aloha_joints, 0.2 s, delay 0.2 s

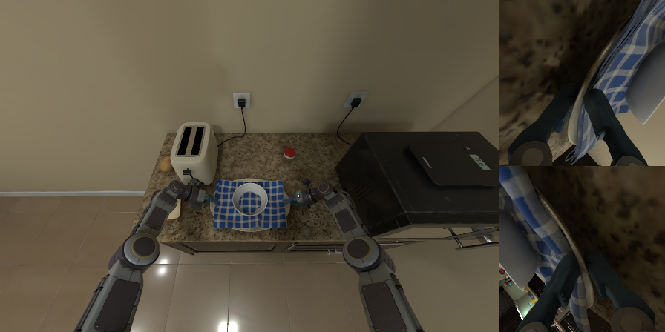R joints 71 18 43 23 -19 -67 -8, 511 -168 25, 0 74 -67, -1 -67 -74, 5. L joints 70 17 45 22 -14 -68 -13, 513 163 25, 0 -74 -67, 0 -67 74, 7. Torso joints 620. Base. Camera 231 1 737, 56 0 -83, 1 -100 0
[1.228, 0.298, 0.793, 0.382, -0.245, -1.183, -0.227, 0.10, 1.233, 0.320, 0.755, 0.405, -0.336, -1.163, -0.140, 0.06, 0.620, 0.000, 0.000, 0.000]

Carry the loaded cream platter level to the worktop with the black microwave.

[1.237, 0.304, 0.776, 0.408, -0.253, -1.158, -0.214, 0.31, 1.245, 0.326, 0.732, 0.432, -0.352, -1.138, -0.130, 0.22, 0.619, 0.000, 0.000, 0.000]
